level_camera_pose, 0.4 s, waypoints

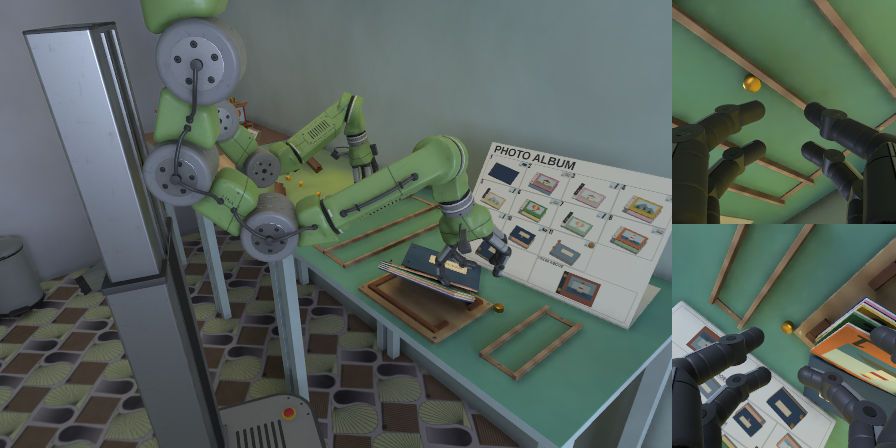R 260 480 721, 40 91 6, -89 38 24, 79, tips 18 -22 144, 18 73 139, -18 19 143, -18 -19 144. L 77 524 1265, 21 97 8, 25 -13 96, 30, tips 18 23 147, 18 -23 146, -18 -23 146, -18 23 146. Base. Camera 611, -2 46 89, 100 5 0
R565620430540591506411538524079t500500500i500500500m500500500r500500500 L519631566521597508525487596030t500500500i500500500m500500500r500500500 B500500500

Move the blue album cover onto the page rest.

R568623431546588506414543526013t500507498i500439501m500493498r500506498 L520631566521598507525488596031r500501500 B500500501
